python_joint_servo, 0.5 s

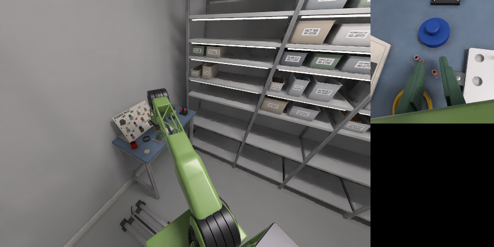R joints 9 70 79 -116 25 -39, 1121 -257 35, 55 -47 -69, -65 -76 0, 25. Torso joints 865. Base. Camera 13 148 939, 66 -43 -61, -54 -84 0
arm.servo_j([0.153, 1.226, 1.384, -2.019, 0.439, -0.682])
arm.gripper.move(0.025)
torso.move(0.865)
base.move(0.000, 0.000, 0.000)

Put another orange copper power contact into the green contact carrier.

arm.servo_j([0.153, 1.240, 1.377, -2.036, 0.442, -0.665])
